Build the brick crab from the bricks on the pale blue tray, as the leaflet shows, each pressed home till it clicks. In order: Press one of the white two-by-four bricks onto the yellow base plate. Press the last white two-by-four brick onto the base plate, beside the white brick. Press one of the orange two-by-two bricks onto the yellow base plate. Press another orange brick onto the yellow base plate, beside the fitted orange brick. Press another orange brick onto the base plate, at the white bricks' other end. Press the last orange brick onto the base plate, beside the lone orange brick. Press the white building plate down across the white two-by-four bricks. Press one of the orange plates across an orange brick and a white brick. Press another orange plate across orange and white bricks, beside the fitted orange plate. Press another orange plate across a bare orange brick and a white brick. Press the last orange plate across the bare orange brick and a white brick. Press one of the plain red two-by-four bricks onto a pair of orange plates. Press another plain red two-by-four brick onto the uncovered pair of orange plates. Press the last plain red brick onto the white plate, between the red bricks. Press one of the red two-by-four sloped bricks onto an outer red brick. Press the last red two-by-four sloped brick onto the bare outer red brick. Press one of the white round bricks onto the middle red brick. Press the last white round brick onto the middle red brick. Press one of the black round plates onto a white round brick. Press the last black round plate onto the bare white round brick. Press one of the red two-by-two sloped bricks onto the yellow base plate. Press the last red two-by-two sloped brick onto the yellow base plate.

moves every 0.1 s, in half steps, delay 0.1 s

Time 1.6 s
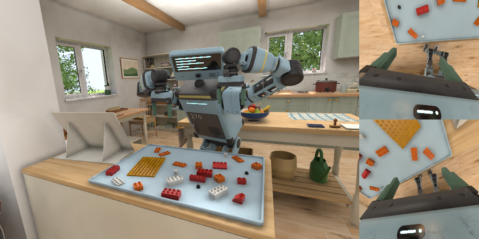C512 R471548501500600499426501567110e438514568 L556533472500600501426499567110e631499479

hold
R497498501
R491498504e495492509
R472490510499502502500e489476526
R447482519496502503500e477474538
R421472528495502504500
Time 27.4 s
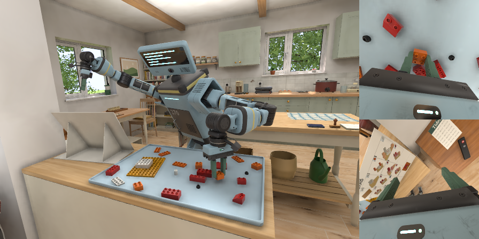C512 R336509564478597487450500587110e391496621 L530596419500600499407500463031e593544464

L403484525500520500500
L385496529500524500500
L377498531500524500500
L376498533502524501500
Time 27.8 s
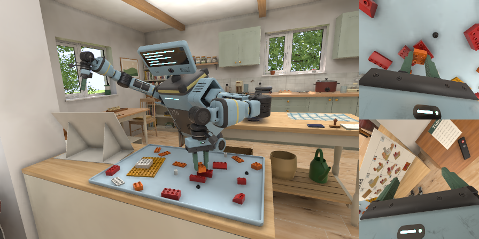C512 R336509564478597487450500587110e391496621 L511591424501600499403500477031e582531454

L376500533501526503500e381426464
L376500533501526503500e380446474
L376500533502526501500e375458483
L374500532500526500500e370470492
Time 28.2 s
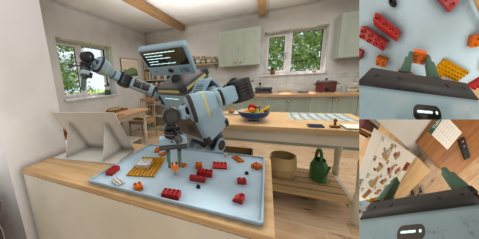C512 R336509564478597487450500587110e391496620 L484591431501600499400501495031e557513445

L377504531499526502500
L389516529499522502500
L410524524499518502500
L442522515501512503500
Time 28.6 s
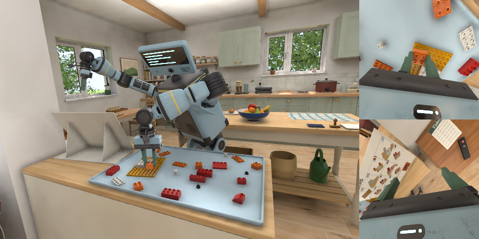C512 R335509564478597487450500587110e391496621 L458592438501600499401501513031e530509445

L470514505501506503500
L490506502
L497502501
hold
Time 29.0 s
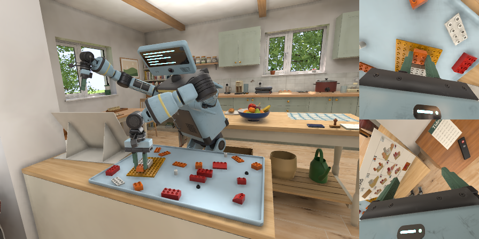C512 R336509564478597487450500587110e391496621 L450596440500600499402500519031e521510446

hold
L501504494
L502510488
L501512489
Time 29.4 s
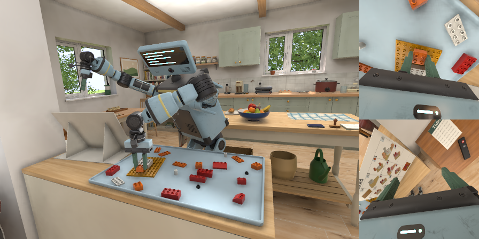C512 R336509564478597487450500587110e391496621 L450596439500600499402500519031e521510446

L500512496
L501506498
hold
L500500500
L496502500
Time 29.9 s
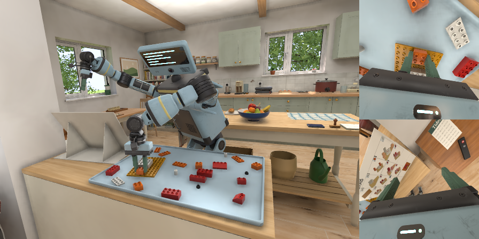C512 R335509564478597487450500587110e391496621 L450598438500600499402500519031e521512446

L498506499
L500510500
L500518500
L500524500
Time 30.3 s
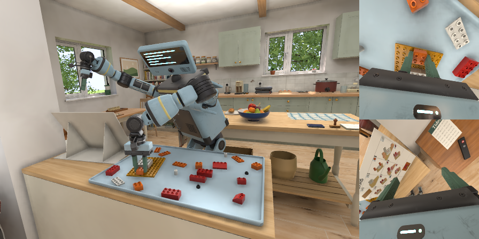C512 R336509564478597487450500587110e391496621 L450599438500600499402500519031e520512446

L500520500
hold
hold
L500512500
L500506500
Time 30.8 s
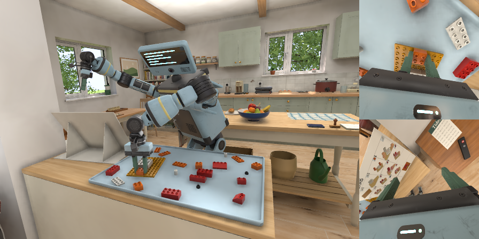C512 R336509565478597487450500587110e391496621 L450599438500600499402500519031e520512446

L500504500
L500502500501500498515
L500502500501500498508
hold
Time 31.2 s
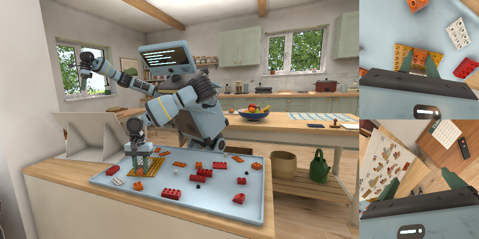C512 R336509564478597487450500587110e391496621 L450599438500600499402500519040e520512446

hold
L500498500
L500488500
L500476500
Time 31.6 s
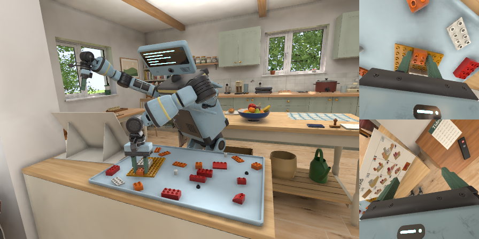C512 R336509564478597487450500587110e391496621 L450599438500600499402501519039e520512446

L501466498500494500500
L501462494500484500500e513488500
L503474481500460500500e510498498
L503490470500434500511e500500500
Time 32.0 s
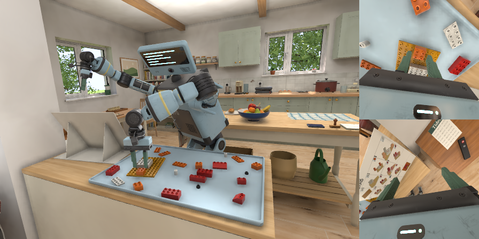C512 R336509564478597487450500587110e391496621 L450592436500600499400500504039e522509446

L504500463500416500500
L504500459500404500500
L504500454500398500500
L504500454499398502500
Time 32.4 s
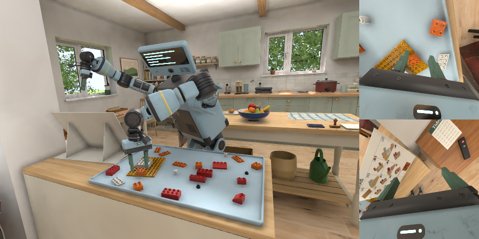C512 R336509564478597487450500587110e391496620 L451591429501600500415501447050e521509447

L505500457499400502500
L505500457500398500500e491508500
L503500456500398500500e490508502
L505504457500400500500
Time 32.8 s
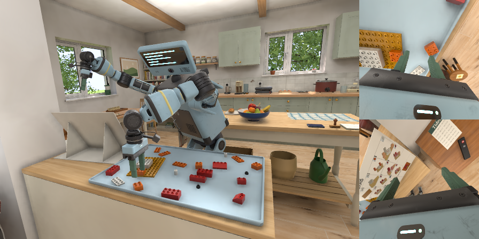C512 R336509564478597487450500587110e391496620 L452591419500600500477500403050e519509447

L503510461500410500500
L502516467500424500500
L502516479498450499500
L501512489498474499500
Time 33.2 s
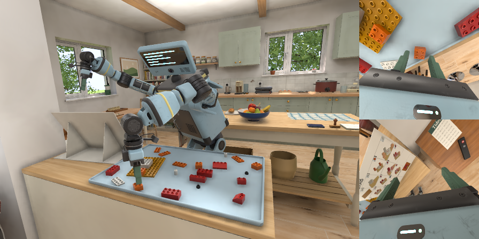C512 R335509564478597487450500587110e391496620 L453594411500600500538500408050e515511448

hold
L501502498500498500500
hold
hold
L497510501
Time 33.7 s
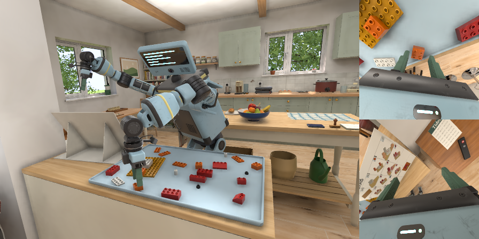C512 R336509564478597487450500587110e391496620 L453595410500600500545500411050e514512448

L496520503
L496522503
L497518501500498500492
L497512501
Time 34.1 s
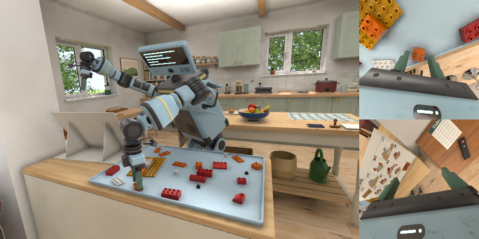C512 R335509564478597487450500587110e391496620 L452598410501600500545500411050e513513448

L500506500500500500460
L500502500500500500460
L500502500500500500490
L500500500500500500490
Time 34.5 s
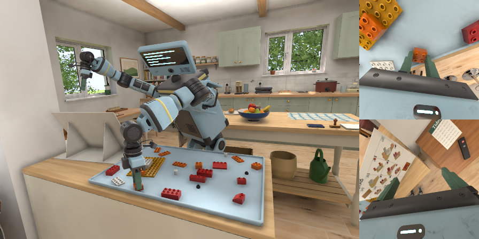C512 R336509564478597487450500587110e391496620 L452600410500600500545500411031e512514448

L500498500500500500490
L500488500
L499476502500502500500
L493458512500508500500
L487446529500518500500
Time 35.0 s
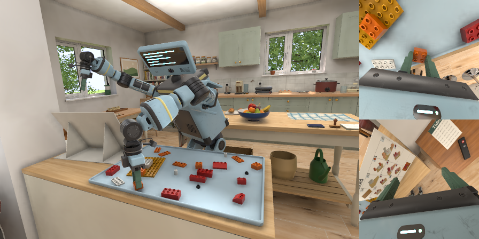C512 R335509564478597487450500587110e391496620 L452597410500600500545500411031e513513448

L473458558500536500500e507474504
L459480585500554500500e499492502
L450496598501564498500e486504504
L449506600501564498500e481510506
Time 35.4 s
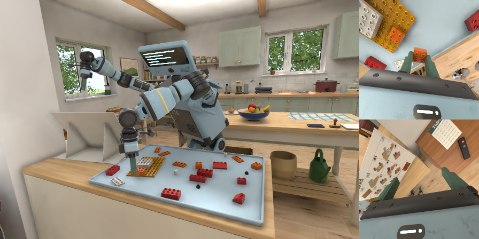C512 R336509564478597487450500587110e391496621 L446589422500600500520500402031e514508449

L459518580502550501500e475514505
L474532552502532501500e478518504
L487528525502516501500
L496520507
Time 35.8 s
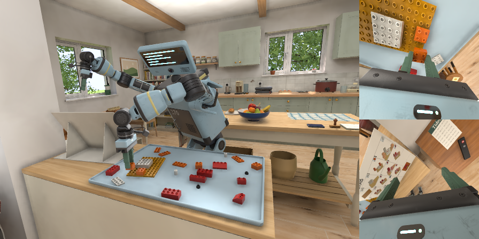C512 R335509564478597487450500587110e391496621 L437593440501600500483500402031e509510450

L500508500
L500502500500500500500
L500500500
hold
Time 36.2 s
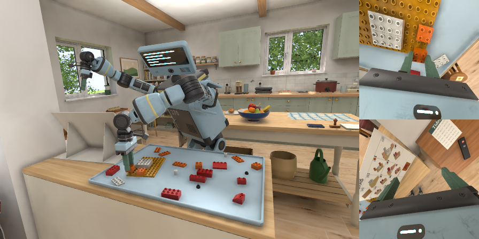C512 R336509564478597487450500587110e391496620 L437595441501600501480501402031e508512450

hold
L498500499
L496502498500502500500
L498504499
L504506500
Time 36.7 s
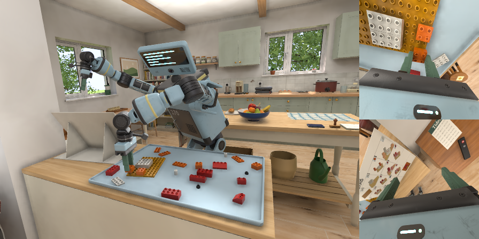C512 R336509564478597487450500587110e391496620 L437596440501600501479501402031e508512450

L506510501
L504510500
L502508501
L501504503
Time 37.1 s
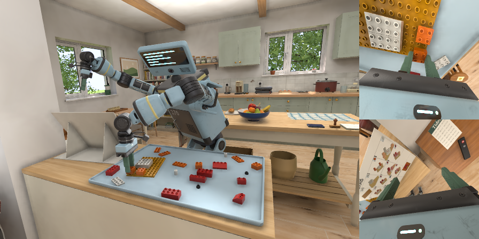C512 R336509564478597487450500587110e391496620 L437597441501600501479501402031e508512450

L500502500
L502502496
L501506498
L500510500
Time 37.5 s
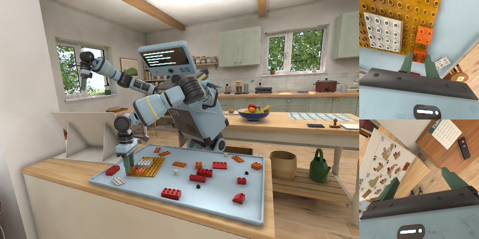C512 R336509564478597487450500587110e391496620 L437598441501600501479501402031e508513450

L500518500
L500526500
hold
hold
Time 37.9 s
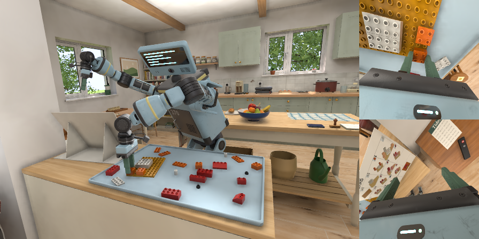C512 R336508565478597487450500587110e391496620 L438598441500600500479500402031e508513450

hold
L500514500
L500506500
L500504500
L500502500500500500514
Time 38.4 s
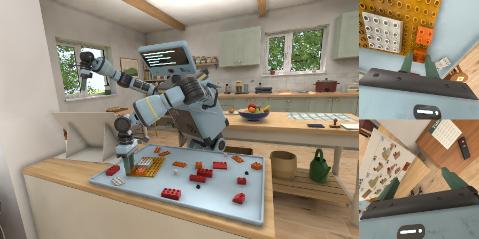C512 R336509564478597487450500587110e391496620 L437598441501600500479500402031e508513450

L500502500500500500508
hold
hold
L500496500
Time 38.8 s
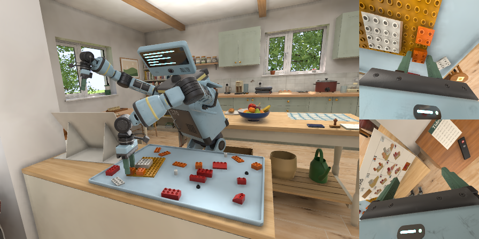C512 R335509564478597487450500587110e391496620 L437599441501600500479500402039e508513450

L500488500
L502478501
L509470500
L521468500500498500500
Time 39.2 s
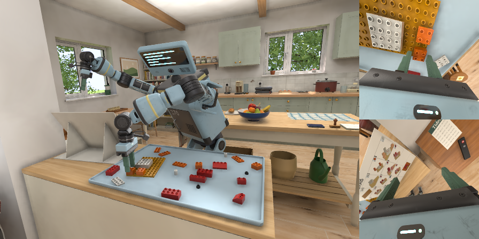C512 R335509564478597487450500587110e391496620 L438595441501600500479500402039e509511450

L550480500500492500500e553484485
L582492499500486500511e582488478
L610500498500484500500e607490478
L625502499500482500500e623498482
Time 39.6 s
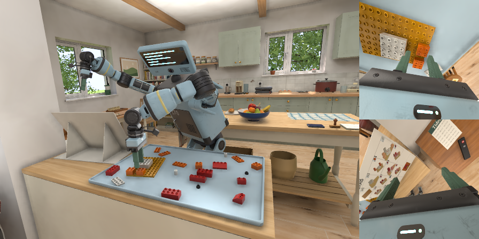C512 R335509564478597487450500587110e391496621 L451592440500600500486500401050e520508447

L632500500500480500500
L632500500500480500500
L632502500500480500500
L632502500499482497500
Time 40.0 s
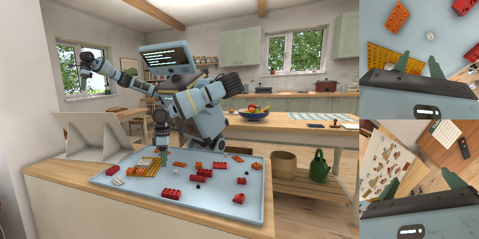C512 R336509564478597487450500587110e391496621 L480592440499600500501500400050e549509445

L624502498499482497500
L615502498501484498500
L613502501501484498500e611630559
L618502500501482498500e602622577
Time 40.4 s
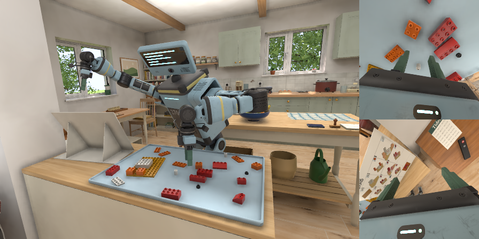C512 R336509564478597487450500587110e391496621 L506592441499600500514500401050e579527452

L626502497499480497500
L632502498499480497500e577584598
L634502499501480498500e572540598
L637502498502480496500e575494597
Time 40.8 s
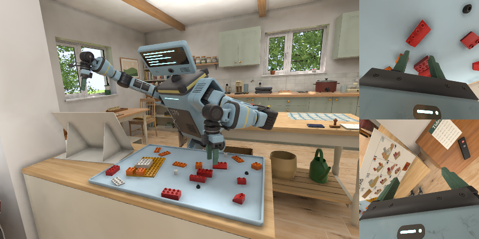C512 R336509564478597487450500587110e391496621 L536592441498600500530500404050e603553477

L637500498500482496500e571470597
L637500498499482497500e558480599
L627502500499482497500e540498590
L612510499501482498500
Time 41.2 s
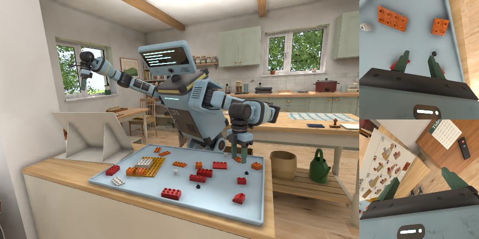C512 R336509564478597487450500587110e391496621 L562592441499600499541500409050e614550493

L587514499501486498500
L552512501
L522508501
L507504499500498500500
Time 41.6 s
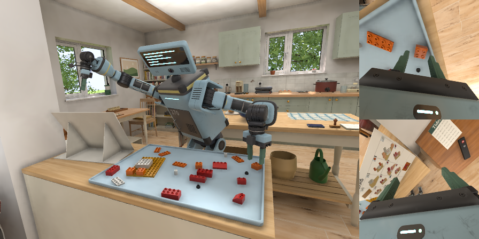C512 R336509564478597487450500587110e391496620 L577594441500600499548500412050e618551506

L503502499500498500500
hold
hold
L498508499
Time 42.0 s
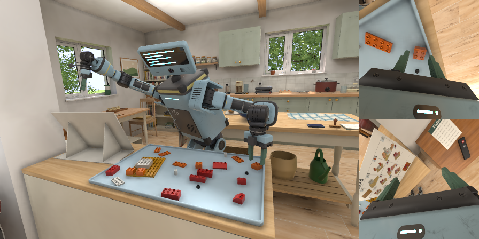C512 R336509564478597487450500587110e391496620 L578595441500600499549500413050e618551506

L499518497
L500520496
L501516498501500498492
L500510500
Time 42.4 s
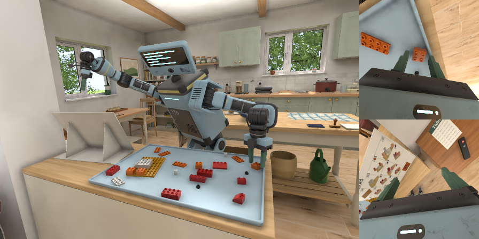C512 R336509564478597487450500587110e391496620 L578598440500600500549500413049e618552506

L500506500500500500460
L500502500500500500460
L500500500500500500469
L500500500
hold
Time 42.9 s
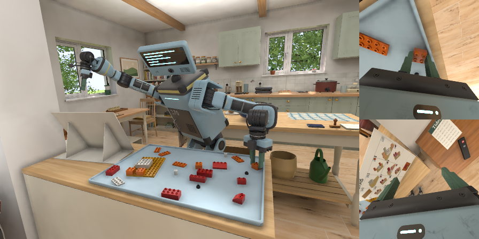C512 R336509564478597487450500587110e391496620 L578599440501600500549499413031e617552506

L500490500
L496478503
L482462504500504500500
L460452506500506500500e502468476
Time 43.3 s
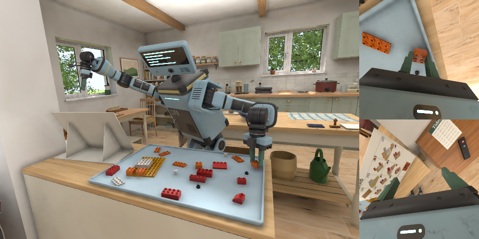C512 R336509564478597487450500587110e391496620 L577596440500600500549500413031e618551506

L428464511500512500500e498458461
L400486517500516500500
L382498521500518500500
L376498524500520500500
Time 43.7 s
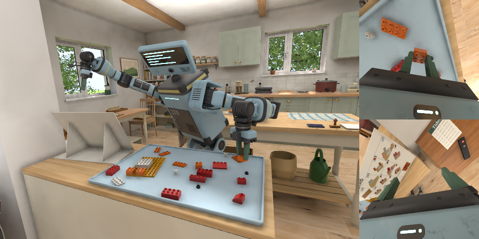C512 R336509564478597487450500587110e391496621 L560590443501600499540499408031e616545497

L375498526500522500500
L374498528501522503500
L375500531501520503500
L376500533500520500500
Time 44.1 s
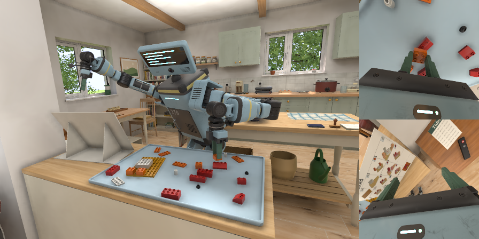C512 R336509564478597487450500587110e391496621 L532590449501600500525500403031e607542477

L376498536500520500500
L375498538501522503500
L377498539501522503500
L378500541502520501500
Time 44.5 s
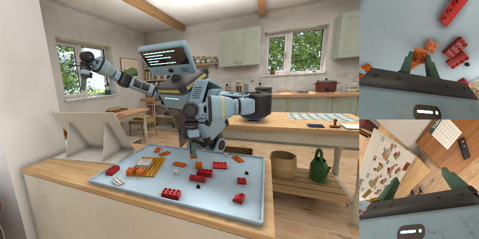C512 R336509564478597487450500587110e391496621 L505590458501600500509500400031e585532456

L377500543502520501500e358450447
L379500544499520502500e356462464
L380500547499520502500e357470478
L381502549501520503500e362476492
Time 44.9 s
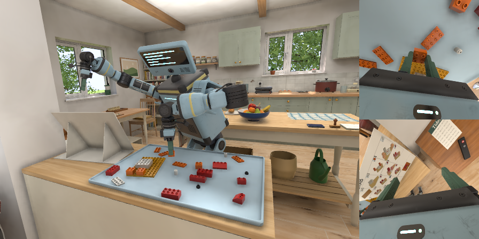C512 R335509564478597488450500587110e391496620 L479590467502600500494500400031e555520444

L394514545502518501500e374488503
L413524540502516501500e396498508
L444524524501510503500e436506509
L469516511
